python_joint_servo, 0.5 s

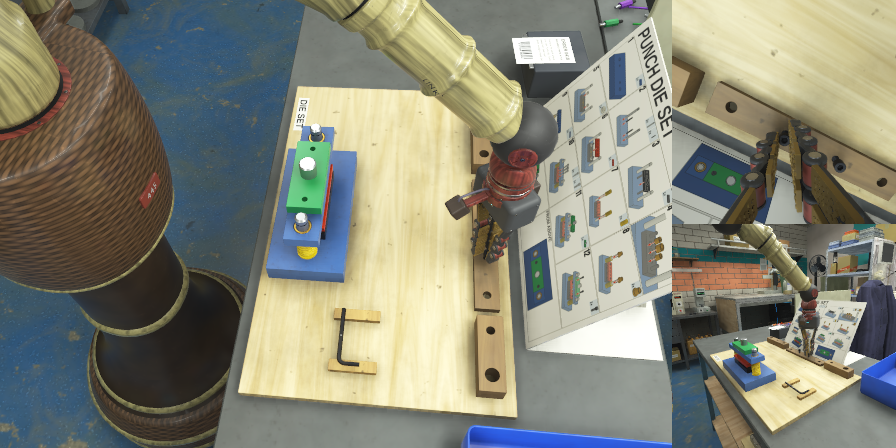R joints -5 54 34 45 0 46 -35, 773 64 919, 1 0 -100, -65 76 -1, 11. Torso joints 424. Base. Camera 713 -472 1774, -19 51 -84, 96 28 -5
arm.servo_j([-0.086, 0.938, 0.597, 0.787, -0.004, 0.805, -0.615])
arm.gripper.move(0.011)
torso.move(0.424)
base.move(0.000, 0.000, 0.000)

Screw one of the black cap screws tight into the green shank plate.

arm.servo_j([-0.086, 0.879, 0.599, 0.823, -0.006, 0.828, -0.614])
arm.gripper.move(0.007)
